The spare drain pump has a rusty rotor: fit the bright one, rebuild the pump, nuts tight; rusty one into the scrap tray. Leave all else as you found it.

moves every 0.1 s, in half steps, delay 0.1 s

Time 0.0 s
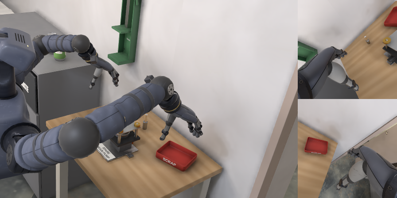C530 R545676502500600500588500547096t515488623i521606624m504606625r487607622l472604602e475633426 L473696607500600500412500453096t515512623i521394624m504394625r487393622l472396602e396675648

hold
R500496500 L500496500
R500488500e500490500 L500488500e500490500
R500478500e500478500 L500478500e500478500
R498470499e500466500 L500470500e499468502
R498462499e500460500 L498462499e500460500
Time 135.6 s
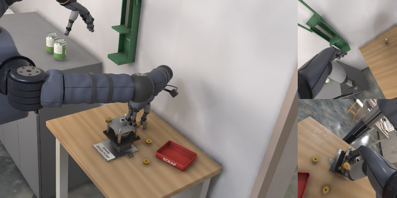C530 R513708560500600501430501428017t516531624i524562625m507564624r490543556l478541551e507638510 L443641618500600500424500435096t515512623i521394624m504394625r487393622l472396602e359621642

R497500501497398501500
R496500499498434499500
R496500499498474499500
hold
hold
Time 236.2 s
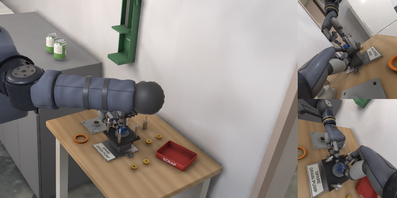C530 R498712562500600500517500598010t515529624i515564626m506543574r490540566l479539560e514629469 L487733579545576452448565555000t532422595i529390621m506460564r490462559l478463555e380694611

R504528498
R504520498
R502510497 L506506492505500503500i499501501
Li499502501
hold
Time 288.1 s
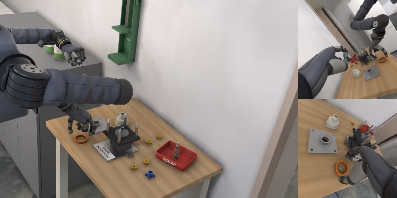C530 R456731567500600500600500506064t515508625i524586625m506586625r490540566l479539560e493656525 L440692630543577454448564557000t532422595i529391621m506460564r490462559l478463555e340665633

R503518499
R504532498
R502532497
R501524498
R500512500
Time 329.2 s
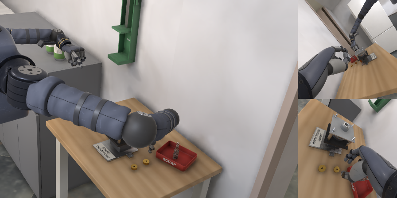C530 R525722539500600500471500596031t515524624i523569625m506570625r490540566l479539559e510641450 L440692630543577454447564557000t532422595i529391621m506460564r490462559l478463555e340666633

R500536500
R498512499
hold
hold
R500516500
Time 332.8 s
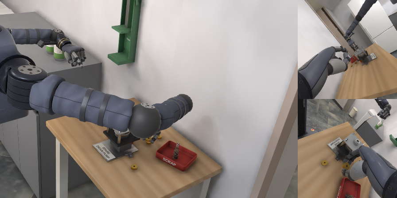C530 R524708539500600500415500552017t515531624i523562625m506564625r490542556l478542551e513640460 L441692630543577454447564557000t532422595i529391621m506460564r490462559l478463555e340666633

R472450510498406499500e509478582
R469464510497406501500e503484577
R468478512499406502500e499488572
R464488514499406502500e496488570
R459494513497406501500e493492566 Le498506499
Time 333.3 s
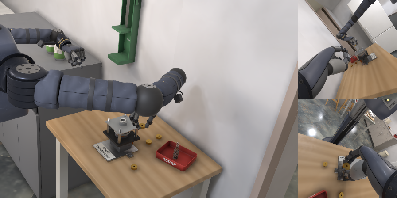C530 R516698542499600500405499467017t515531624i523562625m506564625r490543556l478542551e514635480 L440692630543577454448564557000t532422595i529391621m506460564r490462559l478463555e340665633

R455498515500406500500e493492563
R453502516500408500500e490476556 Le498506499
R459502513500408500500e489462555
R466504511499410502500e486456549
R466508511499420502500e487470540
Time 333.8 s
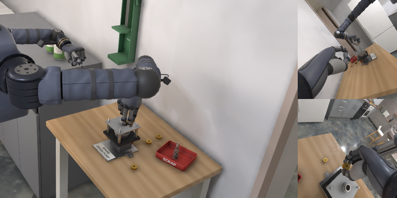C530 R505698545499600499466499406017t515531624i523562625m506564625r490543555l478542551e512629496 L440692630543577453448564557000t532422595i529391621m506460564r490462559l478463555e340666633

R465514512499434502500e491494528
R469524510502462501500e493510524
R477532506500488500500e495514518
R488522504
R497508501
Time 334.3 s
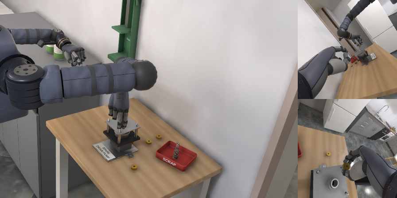C530 R497703548499600498506498400017t515531624i523562625m506564625r490543555l478542551e509627504 L440692630543577454448564557000t532422595i529391621m506460564r490462559l478463555e340666633

hold
hold
hold
R501500498
hold
hold
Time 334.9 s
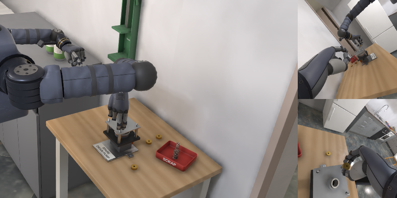C530 R497704548499600498505498400017t515531624i523562625m506564625r490543555l478542551e509628504 L440692630543577454448564557000t532422595i529391621m506460564r490462559l478463555e340666633

R498502499
R498506499
R500508500
R500508500
R500506500
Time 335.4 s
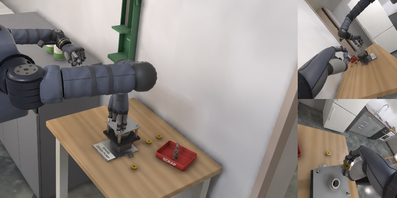C530 R497705548499600498505498400017t515531624i523562625m506564625r490543555l478542551e509628504 L440692630543577454448564557000t532422595i529391621m506460564r490462559l478463555e340666633

R500504500
hold
hold
hold
R500504500
R498508499
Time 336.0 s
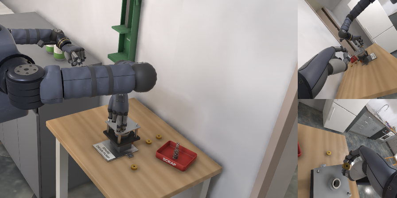C530 R497706548499600498505498400017t515531624i523562625m506564625r490543555l478542551e509629504 L440692630543577454448564557000t532422595i529391621m506460564r490462559l478463555e340666633

R498510499
R498508499
R497506498503508499500
R496502499504522498500
R496500499503558499500
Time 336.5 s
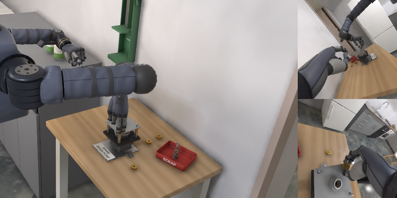C530 R497708548500600500500500400017t515531624i523562625m506563624r490543555l478542551e509630504 L441692630543577454448564557000t532422595i529391621m506460564r490462559l478463555e340666633

R496500499502592501500e509514472
R497502501499608502500
R497500501499610502500e514514449
R497500501502610501500
R496500502503610499500e515508423
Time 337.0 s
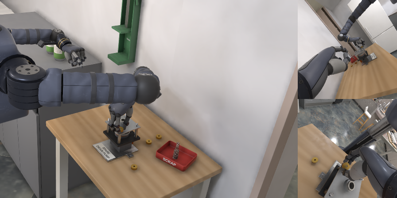C530 R497708547500600500417500445017t516531624i523562625m506563624r490543555l478542551e513635491 L441692630543577454448564557000t532422595i529391621m506460564r490462559l478463555e340666633

R496500502502610501500t500519493i499491497
R498500503502610501500e506500410
R498500503502610501500
R498500503500608500500e495490402
R499500504500606500500
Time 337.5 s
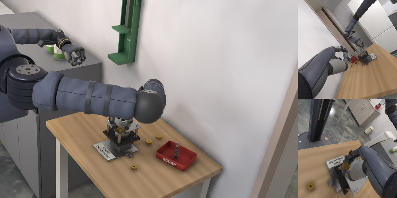C530 R496708547500600499410501543017t515530624i524561625m506563624r490543555l478542551e514634467 L441692630543577454448563557000t532422595i529391621m506460564r490462559l478463555e340666633

R501500503503602499500e489474424
R501500503503584499500e490462452 Le500494500
R502500504501564498500
R502500504500554500500
R502500504500552500500
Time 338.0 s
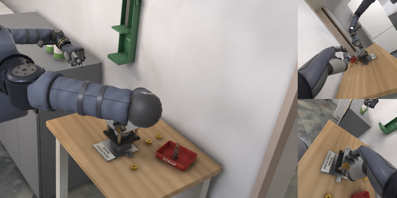C530 R496708547500600499458501591017t514530624i524561625m506563624r490543555l478542551e512628455 L440692630543577454448564557000t532422595i529391621m506460564r490462559l478463555e340666633

R502500504500552500500e496494488
R501500503501550498500e495522482
R502500501501552498500
R503500502500552500500t504520494i499493498
R503500502498560499500
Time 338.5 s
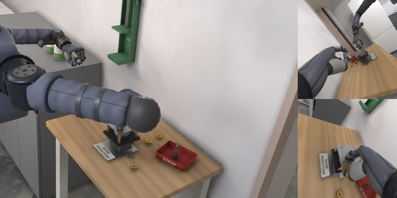C530 R496708547499600500506500600017t513530624i524561624m506563624r490543555l478542551e511628451 L440692630543577454448564557000t532422595i529391621m506460564r490462559l478463555e340666633

R502500501498574499500
R502500501500584500500
R503500502500594500500
R503500502500604500500e516530586
R502500501500610500500
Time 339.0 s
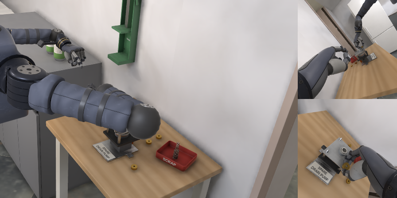C530 R496708547499600500573501568017t515531624i524561625m506564624r490543555l478542551e512638457 L440692630543577454448564557000t532422595i529391621m506460564r490462559l478463555e340666633

R502500501498610499500e505532613
R503500499498610499500
R501500498497610501500e492504606
R499502497497610501500e492466604
R499500497497604501500e489450590
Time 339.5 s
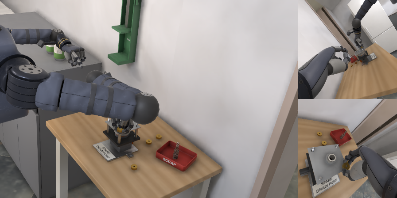C530 R496708548500600501593500462017t515531624i524561625m506564624r490543555l478542551e512642490 L441692630543577454448564557000t532422595i529391621m506460564r490462559l478463555e340666633

R498498499497568501500
R498500499497526501500e496490519
R499500497t503519494i497491497m500490496
hold
R499500497502498501500t502515495i498493498m500492497
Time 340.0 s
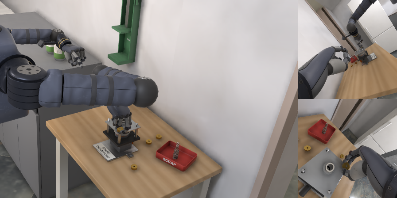C530 R496708548500600499577499436017t516531624i523562625m506564625r490543555l478542551e511638497 L441692630543577454448564557000t532422595i529391621m506460564r490462559l478463555e340666633

R498500499502490501500t500506498i500497499m500497499e502482497
R498498499500476500500t499500500i501500500m500501500e502468501
R498498499500444500500t499498500i501502500m500502500
R498500499502412501500t499498500i500503500m500504500e511466456
R499500497502396501500t499497500i500503500
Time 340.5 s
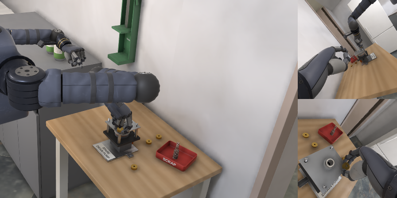C530 R496708548500600500596500471022t515528624i525565625m506566625r490543555l478542551e513631493 L440692630543577453448564557000t532422595i529391621m506460564r490462559l478463555e340666633

R501500498500394500500
R501500498501396498500i500502500r500499502l500499501
R500498500503396499500t500499500r500498506l501497503
R498498499502394501500t500499500r500498506l501498505
R500498500500394500500r500498504
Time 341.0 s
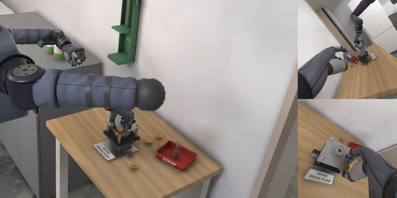C530 R496708548500600499576501565027t515526624i524567625m506568625r490541560l479539554e514625467 L441692630543577453448564557000t532422595i529391621m506460564r490462559l478463555e340666633

R501500498500396500500i499501500r500500504l500500502e486468425
R501500498502400501500r500500504l500500502
R503498502503424502500
R504496505502452501500l500500502
R503498502500466500500r500500501l500500502
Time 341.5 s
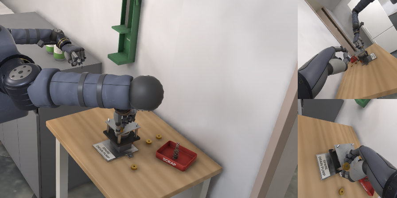C530 R496708547500600500507500600028t515526624i523568625m506568625r490540565l479539557e511614460 L441692630543577454448564557000t532422595i529391621m506460564r490462559l478463555e340666633

R503500499500470500500e496472519
R501500498500472500500l500500502e499492504
R501500498500470500500e501500503
R502500501500468500500e503512495
R501500503500462500500
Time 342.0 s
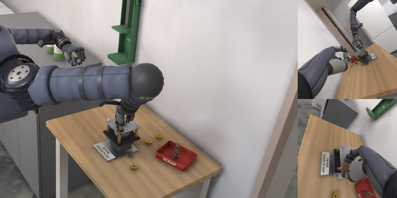C530 R496708547500600499482501598028t515526624i523568625m506568625r490540566l478539560e511611462 L440692630543577454448564557000t532422595i529391621m506460564r490462559l478463555e340666633

R499500502500456500500e508574464
R499500497500454500500
R502500497500452500500e504562491
R500500500500438500500
R500502500500416500500
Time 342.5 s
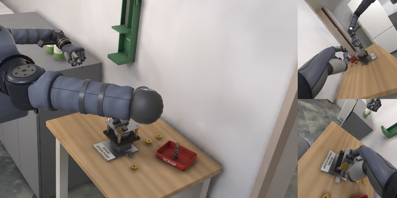C530 R496708547500600499442501582028t515525624i523568625m506568625r490540566l478539560e512626457 L441692630543577454448563557000t532422595i529391621m506460564r490462559l478463555e340666633

R499500502502400501500
R499500502500394500500
R499500502500394500500e505512595
R500500500500394500500
R498500499499394497500e494500593
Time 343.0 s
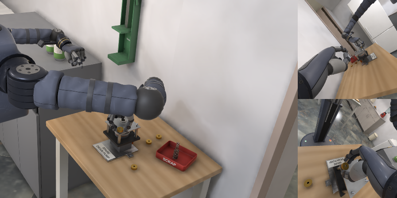C530 R496708548499600501400499491028t515525624i523568625m506568625r490540566l478539560e514635480 L441692630543577454448564557000t532422595i529391621m506460564r490462559l478463555e340665633

R498502499499394497500e490494588
R503500499499394497500e486480583
R503500499499394497500
R501498498499394497500e485480557
R499500497499394497500
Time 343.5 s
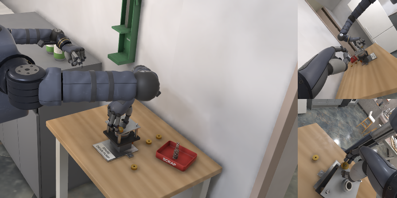C530 R496708548499600501445500416028t515525624i523568625m506568625r490540566l478539560e512632497 L440692630543577454448564557000t532422595i529391621m506460564r490462559l478463555e340666633

R501498498498414499500e488478535
R500500500498448499500
R502500501500470500500
R500502500500476500500
R501500498500478500500
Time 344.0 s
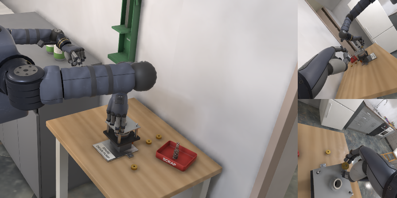C530 R496708548500600500501500400028t515525624i523568625m506568625r490540566l478539560e509628504 L440692630543577454448564557000t532422595i529391621m506460564r490462559l478463555e340666633

R501500498500478500500
R500500500500478500500
R499500502501478498500e501504498
R492500502500476500500e507556483 Le500496500
R494500498500482500500e508608464
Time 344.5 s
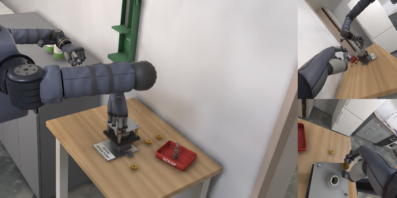C530 R495708548500600500525500403028t515525624i523569625m506568625r490540566l478539560e510632503 L440692630543577454448564557000t532422595i529391621m506460564r490462559l478463555e340666633

R502500494499492497500e503584471
hold
hold
hold
hold
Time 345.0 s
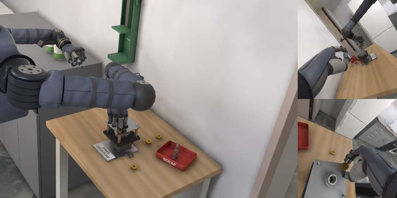C530 R496708547501600500529500404028t515525624i523569625m506568625r490540566l478539560e510643500 L440692630543577454448564557000t532422595i529391621m506460564r490462559l478463555e340666633

Rt500501500
R502502501502502501500t500505500i500495500m500496500e500472510
R503502502502504501500e501450513
R503500502500510500500t500505500i500495500m500496500e499460512
R502500501499520502500t500499500i500499500e499472509
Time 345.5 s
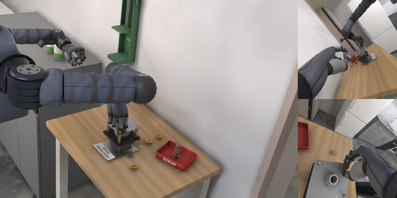C530 R496708548501600500526500404022t515529624i524565626m506565625r490540566l478539560e510638501 L441692630543577454448564557000t532422595i529391621m506460564r490462559l478463555e340666633

R503500499499554502500t501507498i500496499m500497499r500500499l501500499e499480504
R503500499500588500500t502515495i499493497m500494497r500500497l501500497e502498494
R500500500500602500500t502518494i499492497m499492496
R498500499502604501500t502517494i499491497m499490496r500500497l501500497e511514464
R498498499502606501500t501517494r500500497l501500498
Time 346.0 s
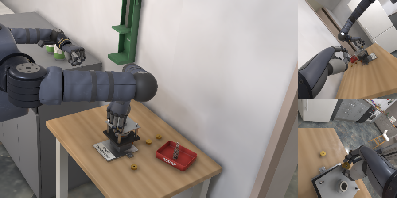C530 R497709548500600500451500413017t516532623i524563625m506565624r490540563l479539557e511636498 L441692630543577454448564557000t532422595i529391621m506460564r490462559l478463555e340665633

R498498499500606500500l500500498
R498498499500604500500i498491497r500500497l500500498
R497498501500604500500l500500498
R497498501500606500500r500501497l500501498e507506412
R499498502502606501500
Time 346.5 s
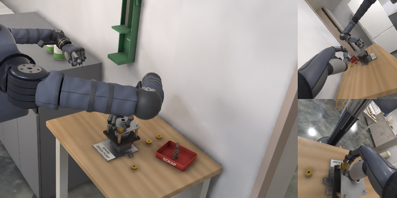C530 R497709547500600499400500495016t515532623i525563625m506563624r491540559l479540553e514639478 L441692630543577454448563557000t532422595i529391621m506460564r490462559l478463555e340665633

R499498502502604501500e497494406
R499498502501604498500m500493497r499501498l500501498
R498498503501598498500e490480420
R499498504502592501500
R501498503502582501500r500502499l500501499
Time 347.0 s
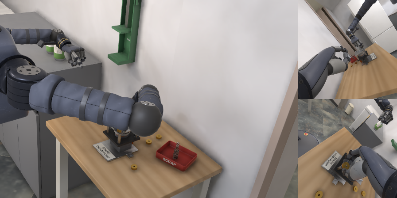C530 R496709547500600499437501578017t515531623i525562624m506563624r490541556l478541551e512636456 L440692630543577454447563557000t532422595i529391621m506460564r490462559l478463555e340666633

R501498503500568500500
R499498504500560500500
R499498504500558500500e498476489
R501498503501556498500
R499498504501558498500
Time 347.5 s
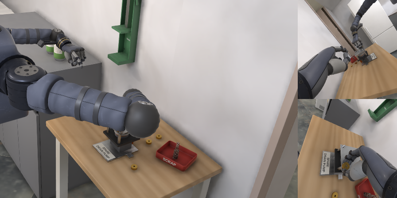C530 R496709547500600499491501600017t514531623i524562624m506563624r490543556l478542551e511632450 L441692630543577454448564557000t532422595i529391621m506460564r490462559l478463555e340666633

R499498504500560500500
R501498503500564500500
R502498504500576500500t504519494i498493498
R502498504498586499500e512526542
R502498504499596497500
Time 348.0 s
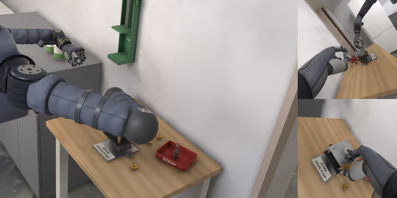C530 R496709547499600500554501584017t513531623i524562625m505563624r490543556l478542551e511639453 L441692630543577454448563557000t532422595i529391621m506460564r490462559l478463555e340666633

R502498504499604497500
R503498502498608499500e512534603
R503498502498608499500
R503498502497608498500e497526610
R502498501496608499500t505518494i498492497e495492609
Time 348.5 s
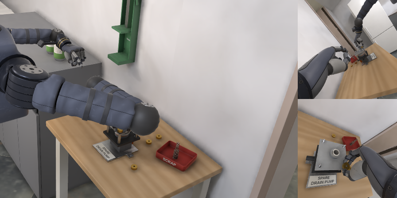C530 R496709548499600501600501501017t513531623i524562625m505564624r490543556l478542551e513648479 L440692630543577454448563557000t532422595i529391621m506460564r490462559l478463555e340666633

R502498501496606499500e494460603
R502498501496602499500e493454585
R502496501497568498500e494468551
R500496500498526499500
hold
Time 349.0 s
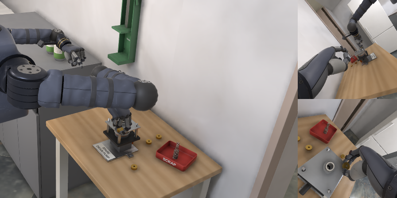C530 R496709548500600501577500436017t514532623i524563625m505564624r490543556l478542551e511640496 L440692630543577454448564557000t532422595i529391621m506460564r490462559l478463555e340666633

hold
hold
hold
R501498498498490499500t502510497i499495498m500495498e502482501
R503498499500474500500t500501500i500499500m500499500e503464499
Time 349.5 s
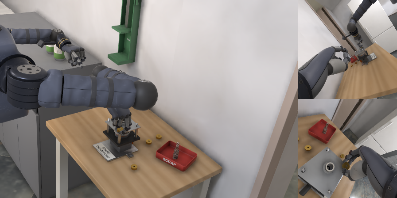C530 R496709548500600500579500439017t515531624i524563625m505564624r490543556l478542551e511639496 L440692630543577454448564557000t532422595i529391621m506460564r490462559l478463555e340666633

R502498501500440500500t500499500i500501500m500502500
R502500501500410500500t500498500i500503500m500503500e511460459
R501500498500396500500t500498500i500503500m500502500
R499500497500394500500i500502500
R498500496500394500500m500499500
